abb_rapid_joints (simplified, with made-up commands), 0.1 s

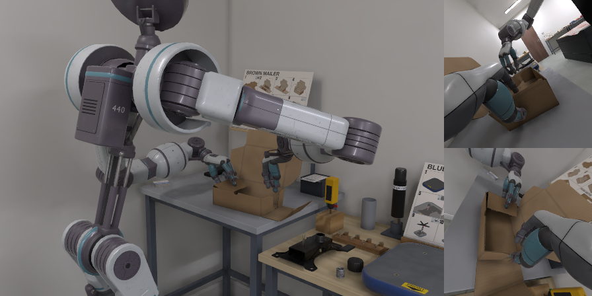R joints 83 41 -89 105 65 -39 0, 659 4 110, 13 5 -99, 40 91 10, 25, tips 22 35 153, 30 80 154, 6 82 155. L joints 34 28 -4 82 96 -89 -79, 641 238 69, 5 -51 -86, -7 85 -52, 29, tips 21 -24 153, 21 -92 155, 9 -54 93. Torso joints 531. Base. Camera -732 -1121 637, 69 70 -21, 71 -70 0
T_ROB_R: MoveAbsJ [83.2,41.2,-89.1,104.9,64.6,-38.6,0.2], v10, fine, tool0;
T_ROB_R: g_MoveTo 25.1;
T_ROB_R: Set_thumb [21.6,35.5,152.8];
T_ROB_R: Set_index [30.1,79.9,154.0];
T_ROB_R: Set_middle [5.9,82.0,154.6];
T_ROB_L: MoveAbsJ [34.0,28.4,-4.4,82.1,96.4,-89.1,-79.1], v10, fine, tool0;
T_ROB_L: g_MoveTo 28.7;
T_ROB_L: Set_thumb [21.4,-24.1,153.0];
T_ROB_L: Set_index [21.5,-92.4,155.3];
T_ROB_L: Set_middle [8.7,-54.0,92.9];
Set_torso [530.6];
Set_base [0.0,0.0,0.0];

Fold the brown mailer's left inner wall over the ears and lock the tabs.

T_ROB_R: MoveAbsJ [85.7,39.3,-90.4,97.9,86.8,-39.4,-28.5], v300, fine, tool0;
T_ROB_R: g_MoveTo 24.7;
T_ROB_R: Set_thumb [21.6,34.9,153.7];
T_ROB_R: Set_index [30.1,81.5,154.3];
T_ROB_R: Set_middle [5.9,80.8,153.8];
T_ROB_L: MoveAbsJ [34.0,28.4,-4.9,81.7,95.6,-89.0,-79.4], v60, fine, tool0;
T_ROB_L: g_MoveTo 13.4;
T_ROB_L: Set_thumb [21.6,-24.0,153.0];
T_ROB_L: Set_index [22.5,-82.3,153.3];
T_ROB_L: Set_middle [8.7,-54.1,93.1];
